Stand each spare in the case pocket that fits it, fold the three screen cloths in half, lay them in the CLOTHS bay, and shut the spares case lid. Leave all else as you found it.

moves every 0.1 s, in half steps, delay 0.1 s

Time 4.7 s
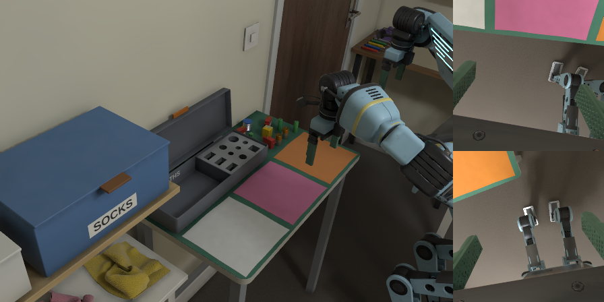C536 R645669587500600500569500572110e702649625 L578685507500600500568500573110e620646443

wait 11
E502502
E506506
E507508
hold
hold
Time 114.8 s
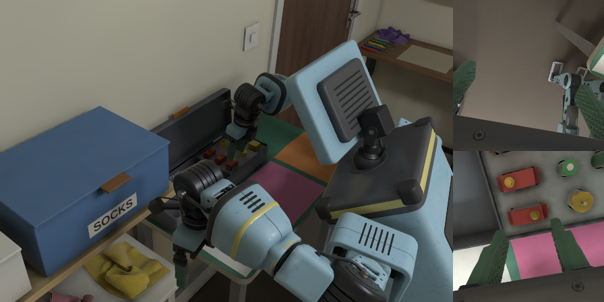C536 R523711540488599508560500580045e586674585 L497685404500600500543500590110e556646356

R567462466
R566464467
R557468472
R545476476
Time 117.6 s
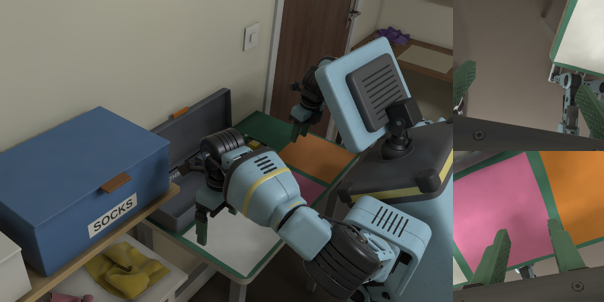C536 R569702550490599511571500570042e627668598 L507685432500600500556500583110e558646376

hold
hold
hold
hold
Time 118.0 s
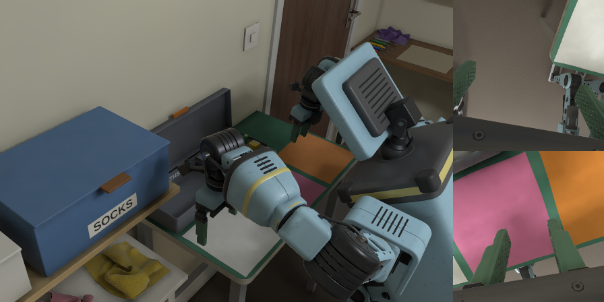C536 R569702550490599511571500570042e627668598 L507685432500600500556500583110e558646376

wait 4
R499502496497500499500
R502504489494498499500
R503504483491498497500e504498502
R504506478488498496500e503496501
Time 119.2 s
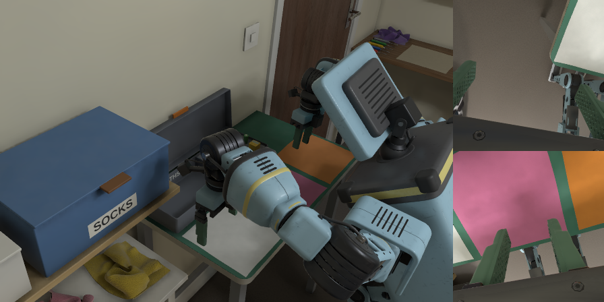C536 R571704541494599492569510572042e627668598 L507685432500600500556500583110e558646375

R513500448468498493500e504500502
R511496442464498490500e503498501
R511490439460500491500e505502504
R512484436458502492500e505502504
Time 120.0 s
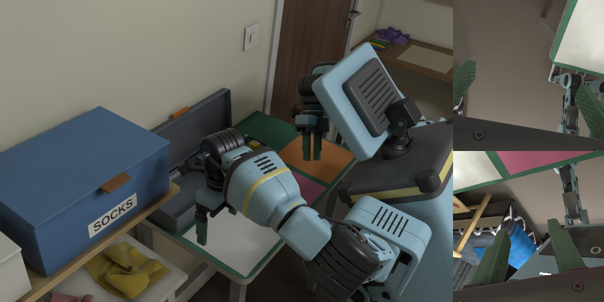C536 R575697514504577437575540553042e629668599 L507685432500600500556500583110e558646376

R489442442447520486500e507506507
R480438450445524484500e510504508
R470432460444528482500e509502506
R459430472445532480500e509502506
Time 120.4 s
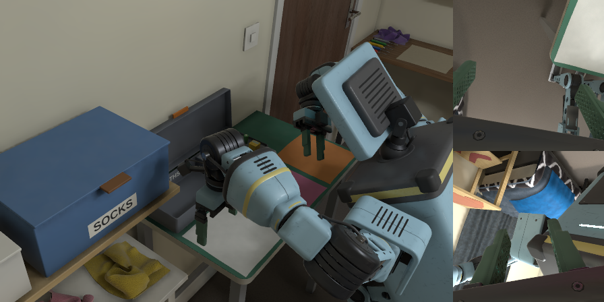C536 R570681502496542409588545516042e631668601 L507685432500600500556500583110e558646375

R447430486445538477500e509504506
R435436501449542475500e509504506
R425444515452546472500e510504508
R417454530455548470500e510504508
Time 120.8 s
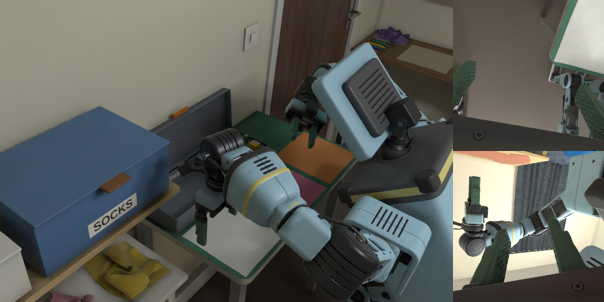C536 R557670502474513404593528479042e633669602 L507685432499600500556500583110e558646375

R411468547455552466500e509504506
R410482559456554460500e509504506
R413492567458556453500e506506505
R421500569457554447500e502506503
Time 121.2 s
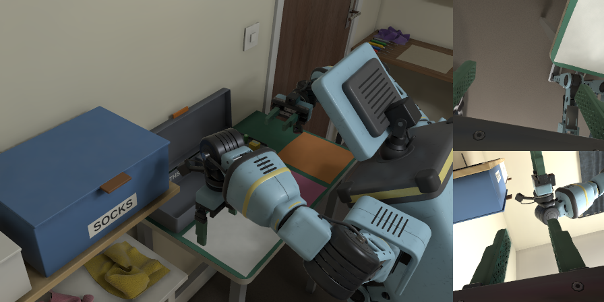C536 R536665516435497424575482437042e634669603 L507685432499600500556500583110e558646375

R430510567453552442500e501502502
R440522565451550439500e497502499
R450534566446552432500e496500498
R464542561446550435500e497502499
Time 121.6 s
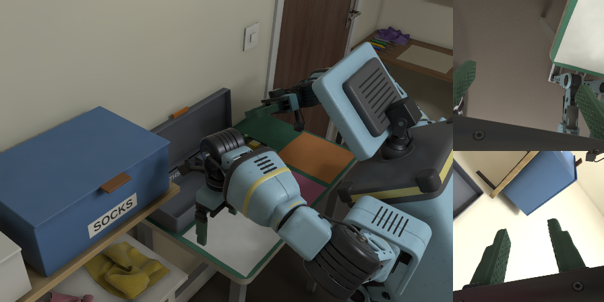C536 R525669529415507448536437432042e634669603 L507685432500600500556500583110e558646375

R478548556447548437500
R492558552448548439500
R506562547452548441500
R518570541457546440500
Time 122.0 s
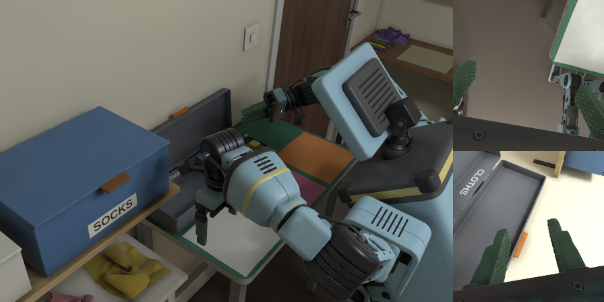C536 R523681540410533473480411459042e633669602 L507685432500600500556500583110e558646376

R531570535460544442500e496500498
R541566528466544443500e494504499
R550564524469542444500e493502497
R556558518473540446500e495498496
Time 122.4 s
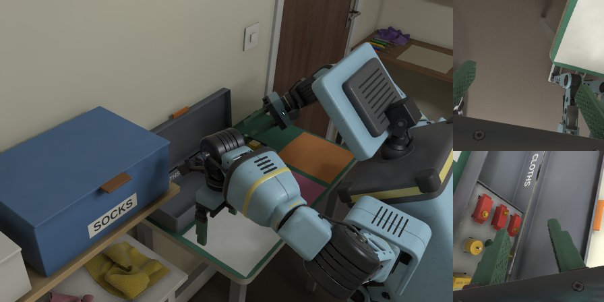C536 R531696547424564487436423497042e632670602 L507685432499600500556500583110e558646375

R561552514478538450500e496500498
R564546509483536451500e493502497
R568538507487534453500e496498498
R568532504489532456500e495498496
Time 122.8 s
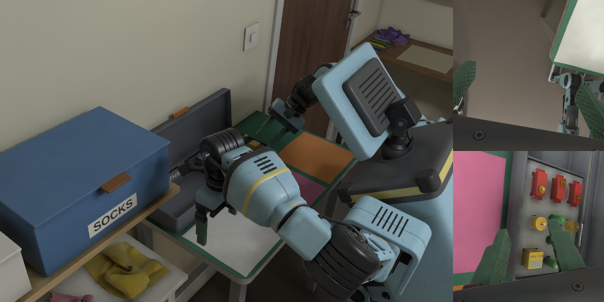C536 R545706549449586494417452528042e632670601 L507685432500600500556500583110e558646375

R566524504492528460500e495498496
R564518505494524463500e496500498
R561512504496522466500e496500498
R556510503498520470500e496500498
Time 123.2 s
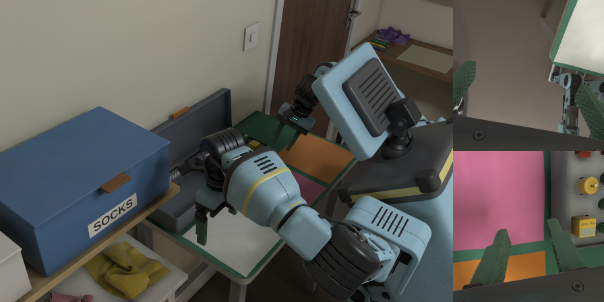C536 R561710550476597497414481548042e631670601 L507685432499600500556500583110e558646375

R550506502500516471500e495498496
R544504501502514474500e495498496
R538500503502512479500e496500498
R531500503500510483500
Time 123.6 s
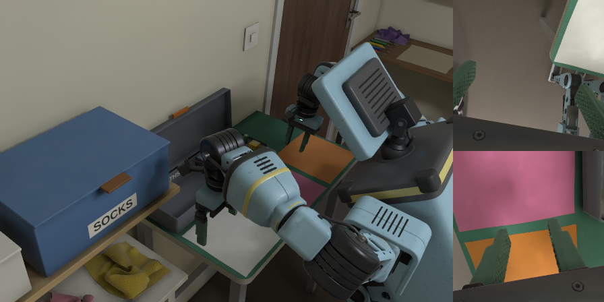C536 R569711550492600499417494556042e631670601 L507685432500600500556500583110e558646375

R526500502501508487500
R518500502502506489500
R513498501
hold
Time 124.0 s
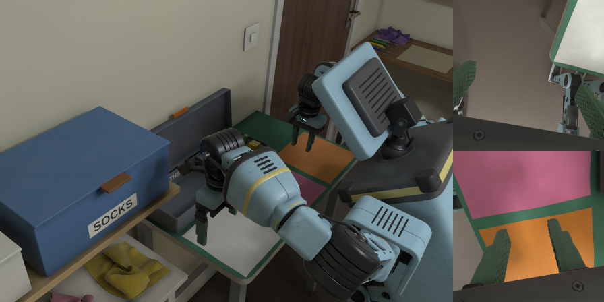C536 R573711550500600500420500559042e631669601 L507685432500600500556500583110e558646375

hold
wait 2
L501502497
L501502494502500499500
L500504490504500499500
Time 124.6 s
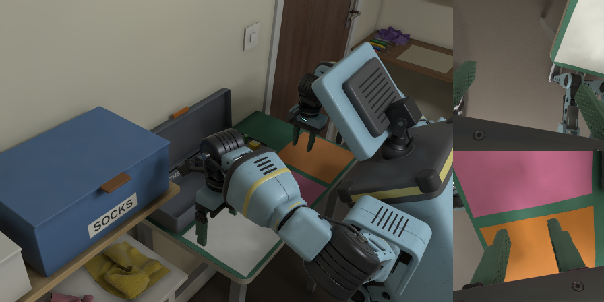C536 R574711551499600500419500559042e631669601 L507686431500600501556499583110e558646375

L501508487506498498500
L501512484508498497500
L502514482509500496500e506526477
L502518482512500497500e506530474
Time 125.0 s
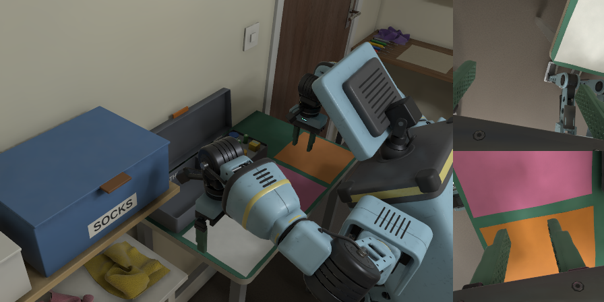C536 R574711551499600500419500559042e631669601 L507688427502600508555493583110e559651370

L503522483514500495500e504538471
L504526485515502494500e501544470
L504530488515504494500
L505532494517506493500
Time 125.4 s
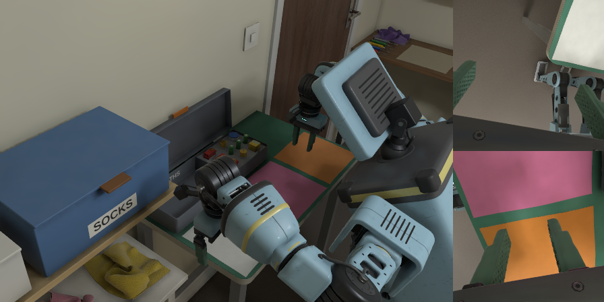C536 R574711550499600500419499559042e631669601 L508693424505598518556482581110e559661364

L506534501519508492500
L506538508520510494500
L508538519520512494500e484566487
L510538529520516494500e477570494
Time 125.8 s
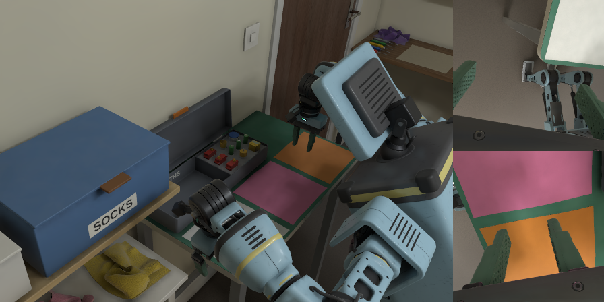C536 R574711550499600500419499559042e631669601 L509701426512594532560468573110e556675360

L510536539520520494500e471572500
L512532550519522496500e467570508
L517528561519526496500e460564520
L519524570518528498500e454562529
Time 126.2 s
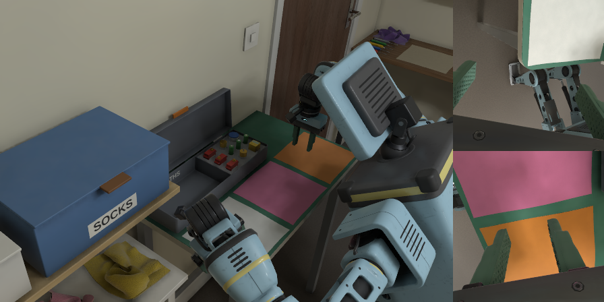C536 R574711550499600500419500559042e631669601 L513709438523587543571455554110e549689362

Re502498499 L522518577516532499500e451556538
L527510581516534501500e450544544
L533502587515536504500e449534552
L538498588511538505500e445526562
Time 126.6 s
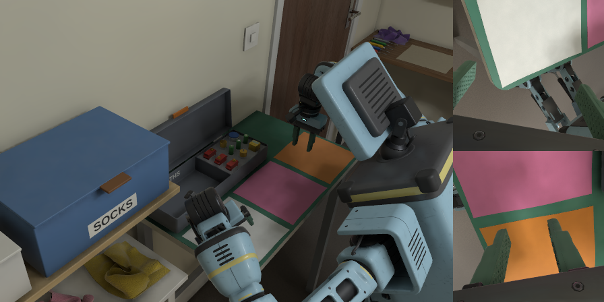C536 R574711550499600500419499559042e631669601 L519711456533583545583452528110e538699371

L543492587510540508500e445514569
L546488585508540512500e449502571
L550486580505538514500e453492573
L554484575503538515500e457480575
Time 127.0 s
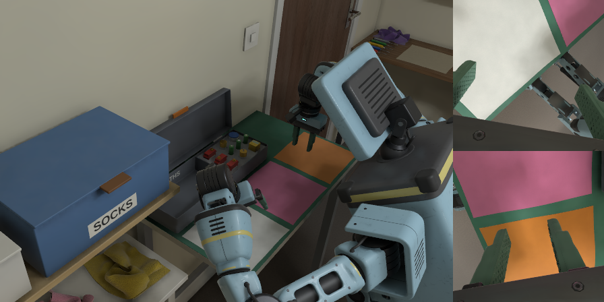C536 R574711550499600500419499559042e631669601 L528709472538584539590457504110e527700387

L556484568501538516500e463470576
L556484561498538518500e467464576
L556484554496536519500e474452576
L554486548495534521500e481448571
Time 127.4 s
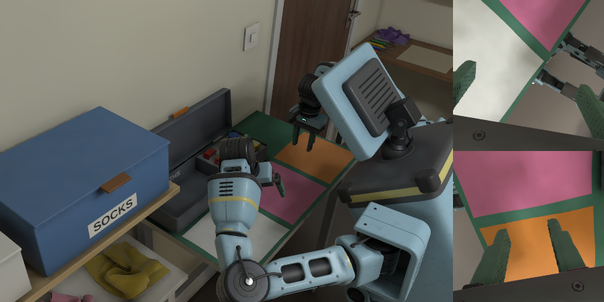C536 R574711551500600500419500559042e631669601 L540705486536589527593469478110e520693403

L552488540494532523500e488446567
L547492533493528525500e491446562
L541494528493526522500e500446556
L536498521492524520500e505446553
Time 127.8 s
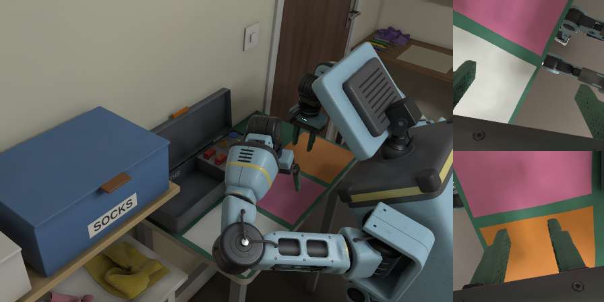C536 R574711551500600500419500559042e631670601 L550704494524596515590483459110e518681417

L531496517492520520500e507448546
L528498512492518520500e511448541
L524500510491516518500e511454534
L518500509492514517500e512458528
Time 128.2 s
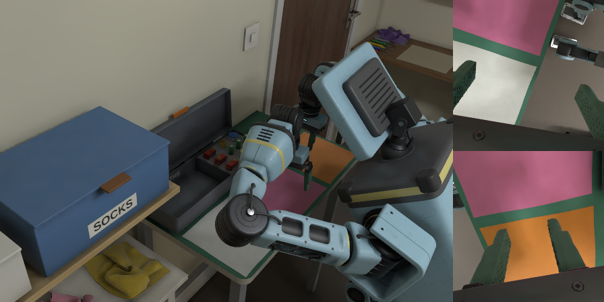C536 R574711551499600500419500559042e631669601 L556703497511599506585493447110e520670426

L515502507493510515500e513464525
L512500504493508512500e510472518
L508500502497508509500e510478515
L506500501497506507500
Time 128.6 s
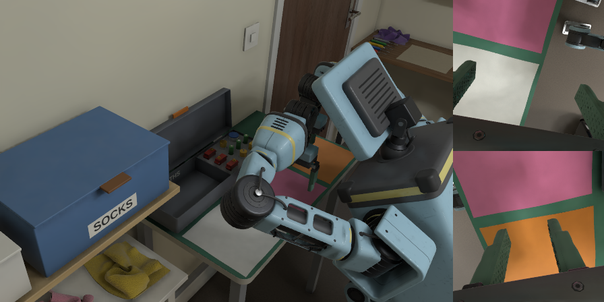C536 R574711551499600500419500559042e631669601 L559703498502600501581499442110e522663431

L503500501498502504500
hold
hold
R500510500 L493512507500500500491
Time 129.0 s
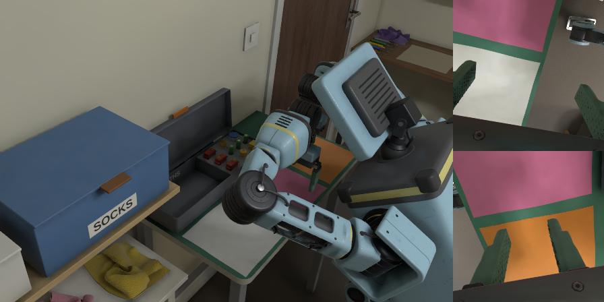C536 R574711551499600500419499559042e631669601 L559703498500600500581500441110e523663432

R500522500 L486526515500500500476
R500534500499500498500 L478540520
R499540498 L473546524500500500480
R499540498 L472548526e492522510
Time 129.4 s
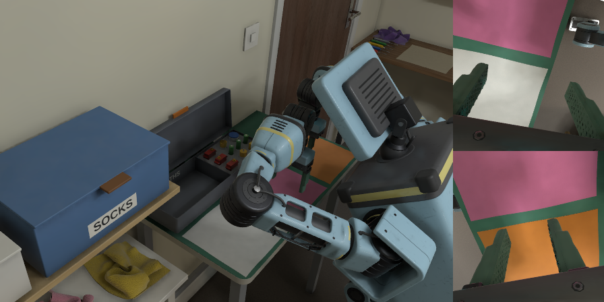C536 R573718550500600500419500559042e630673602 L554712503500600500581499441072e521667434

R500542500500500500497 L472550526500500500484
R500542500 L472550526
R498542501 L470550528501500502484
R500536500 L472550526
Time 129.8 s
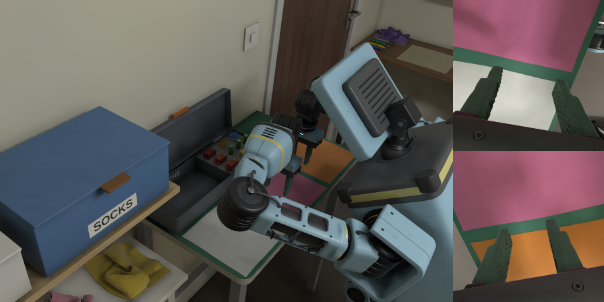C536 R573726550500600500419500559039e630678603 L548722508500600500581500441042e519673437

R500532500 L474548523
R500530500 L483546514
R500528500 L493542507e496516501
R500522500 L498534504
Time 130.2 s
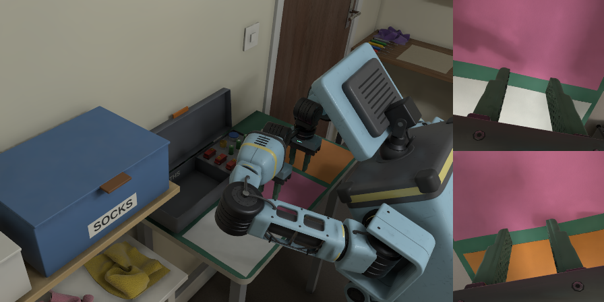C536 R573734550500600500419500559039e629681603 L545733511500600500581500441042e518678439

R500516500 L500526500
R500510500 L500514500
R500504500 L500504500
hold
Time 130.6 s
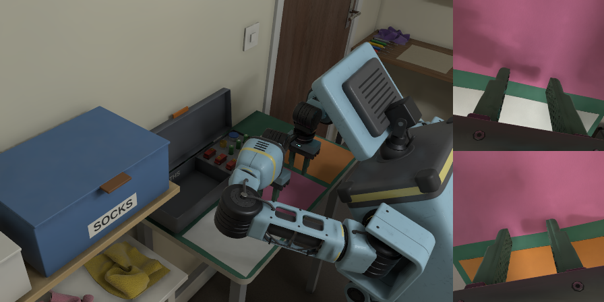C536 R573735550500600500419500559039e629682604 L545735511499600500581500441042e518680439

hold
R499504498 L500506500
R499510498 L498510501
R497516499 L498514501
R497518499 L497516502
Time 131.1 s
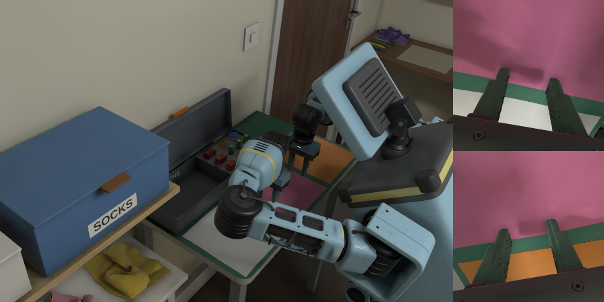C536 R573737550500600500419500559039e629684603 L544737511500600500581500441042e518681440

R497516499 L498514501
R499514498 L498510501
R499510498 L500508500
R500508500 L500508500
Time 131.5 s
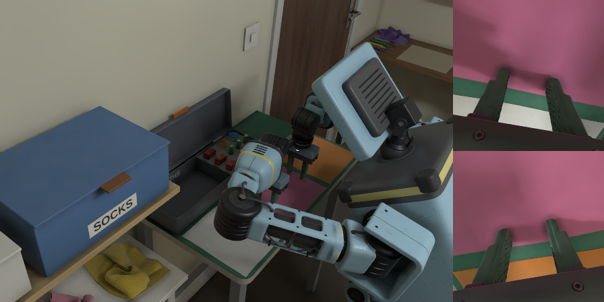C536 R573741550500600500419500559039e628685603 L544740512500600500581500441042e518682440

hold
R500504500 L500504500
L500504500500500500497
hold
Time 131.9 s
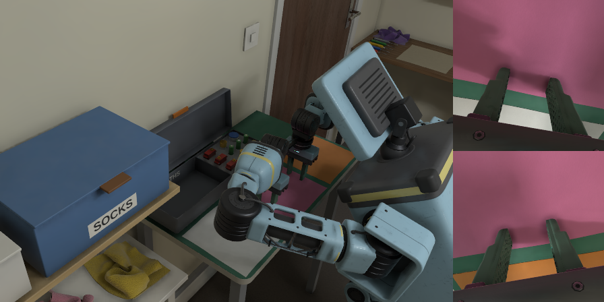C536 R573741550500600500419500559039e628686603 L544740512500600500581500441039e518683440

hold
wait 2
R500504500500500500497 L498504501500500500497
hold
hold
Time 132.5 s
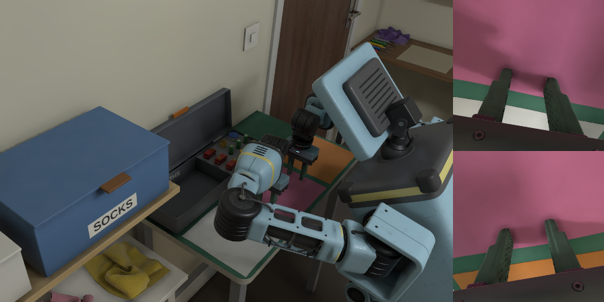C536 R573741550500600500419500559037e628686603 L544740512500600500581500441036e518683440

hold
R501504502500500500494 L498504501500500500495
hold
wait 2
R498504501500500500495 L500504500500500500494
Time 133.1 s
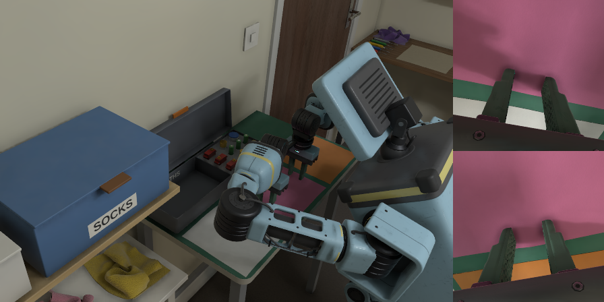C536 R573741550500600500419500559031e628686604 L544740512500600500581500441032e518683440

hold
hold
hold
R498504501500500500495 L498504501500500500495
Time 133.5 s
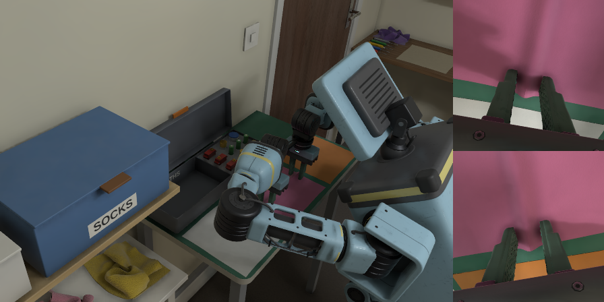C536 R573741550500600500419500559022e628686604 L544740512500600500581500441022e518683440

hold
hold
hold
R500504500500502500494 L499504498500500500495
hold
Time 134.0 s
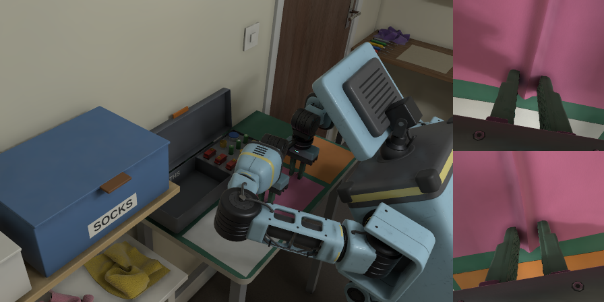C536 R573741550500600500420500559016e628686604 L544740512500600500581500441017e518683440

R501504502500500500500
hold
R498504501500500500496 L498504501500500500495
hold
hold
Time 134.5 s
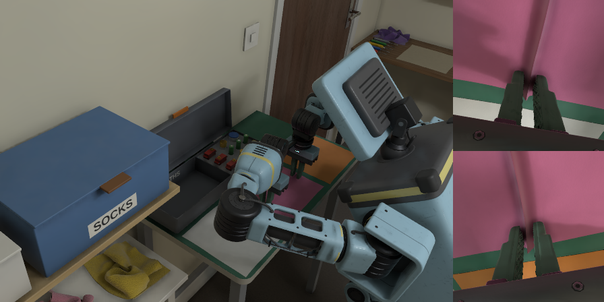C536 R573741550500600500420500559013e628686604 L544740512500600500581500441012e518683440

hold
R500504500500500500496 L500504500500500500496
hold
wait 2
R498504501500500500497 L497504499500500500497
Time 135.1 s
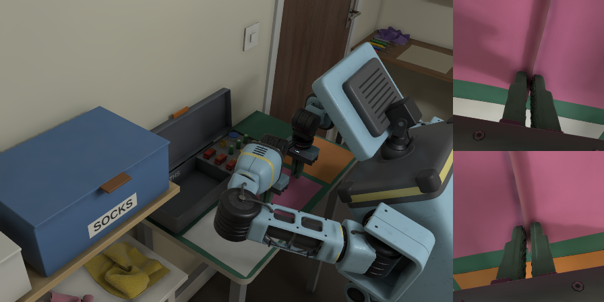C536 R573741550500600500420500559008e628686604 L544740512500600500580500441007e518683440

hold
R499504503500500500504 L500504500500500500504
Re503494501
R498504501500500500497 L498504501500500500497
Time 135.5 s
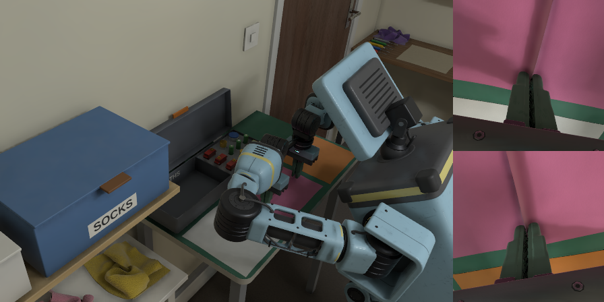C536 R573741550500600500419500559003e629685604 L544740512500600500580500441003e518683440

hold
hold
R500504500500500500504 L499504498499500498504
hold
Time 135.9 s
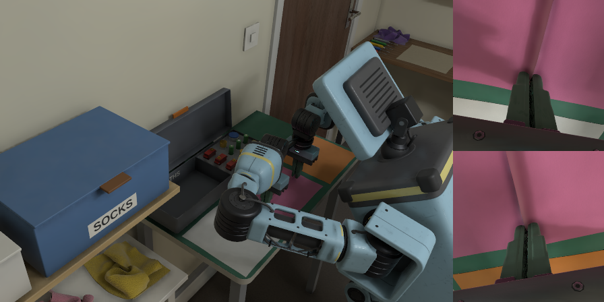C536 R573741550500600500419500559002e628685603 L544740512500600500580500441002e518683440

hold
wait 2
R498494501 L498494501
R498482501 L500484500
R500470500 L500470500
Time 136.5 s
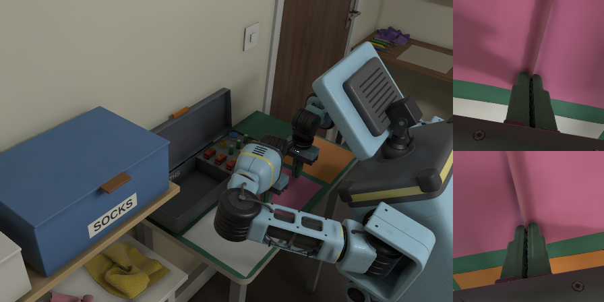C536 R573740550500600500419500559002e629684603 L544739512501600500580500441002e518682440

R503464501 L499464498
R500462500 L499462498
R498462501 L500460500e506472498
R500462500e502476496 L500460500e507474503
